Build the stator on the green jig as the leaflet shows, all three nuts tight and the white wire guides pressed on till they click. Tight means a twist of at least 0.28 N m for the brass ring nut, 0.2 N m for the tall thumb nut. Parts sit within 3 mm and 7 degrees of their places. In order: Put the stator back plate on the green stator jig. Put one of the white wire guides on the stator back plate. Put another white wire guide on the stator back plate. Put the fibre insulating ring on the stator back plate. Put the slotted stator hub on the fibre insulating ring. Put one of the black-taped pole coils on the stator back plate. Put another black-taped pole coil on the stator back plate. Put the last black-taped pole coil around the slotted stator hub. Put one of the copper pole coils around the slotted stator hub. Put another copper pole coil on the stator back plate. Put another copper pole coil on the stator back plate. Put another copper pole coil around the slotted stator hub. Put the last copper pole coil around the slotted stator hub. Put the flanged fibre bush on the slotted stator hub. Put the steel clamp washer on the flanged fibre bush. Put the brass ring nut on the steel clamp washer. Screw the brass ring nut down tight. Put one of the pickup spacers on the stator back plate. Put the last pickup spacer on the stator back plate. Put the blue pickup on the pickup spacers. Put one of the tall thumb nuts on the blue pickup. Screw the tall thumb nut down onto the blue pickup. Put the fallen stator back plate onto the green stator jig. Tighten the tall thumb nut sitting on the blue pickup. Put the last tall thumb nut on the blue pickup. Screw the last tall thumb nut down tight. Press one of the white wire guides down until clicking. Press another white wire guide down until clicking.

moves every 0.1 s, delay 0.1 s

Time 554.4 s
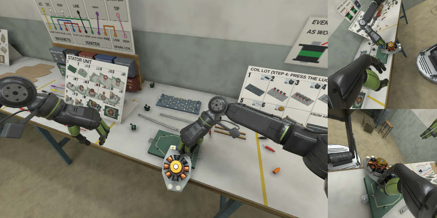C541 R529631333500600500410500457008t515540625i524554626m506572626r490540566l479539560e598573292 L447592320500600499404500474024t515473624i524434625m506434626r490459566l479461560e372545263 E506541

Rt502515493i498494497m500491497r500500497l500500498
Rt503524487i497489494m499486495
Rt504526485i497486493m499485494r500500497l501500497
Rt505522488r500500497
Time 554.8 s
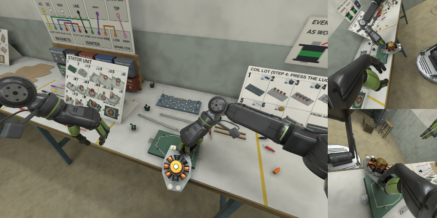C541 R528631333500600499410500457000t514549621i523553625m507568625r490540564l479539558e598573292 L447592320500600499404500474024t515473624i524434625m506434626r490459566l479461560e372545263 E506541

Rt506514492r500500497l501501497
Rt505513493
R502498501501507501500r499500497l500500498
R502498501501514501500l500500498
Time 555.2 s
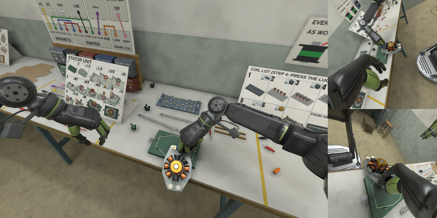C541 R528631333500600499410500457000t513557618i522549623m506566624r491540561l479540555e598573292 L447592320500600499404500474024t515473624i524434625m506434626r490459566l479461560e372545263 E506541

R503498501501518501500t505513492r500500497l500500498
R503498502501519500500m499488495r500501497l500501498
R502498503500513500500
R502498503500506501500l500501499
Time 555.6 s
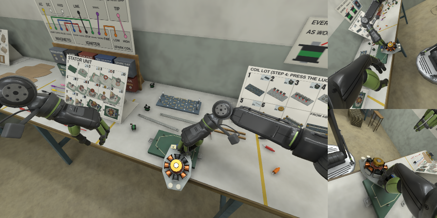C541 R528631333500600500402500479000t513558617i522549623m507566624r490541558l479540552e603573289 L447592320500600499404500474024t515473624i524434625m506434626r490459566l479461560e372545263 E506541

Rr500501499l500501499
hold
Rt505512493
R502499502501501500500t504505497i499495498m499492497r499500501l500500501
R502499502501499500500t503486504i501508501m499498499r500498503l501499503
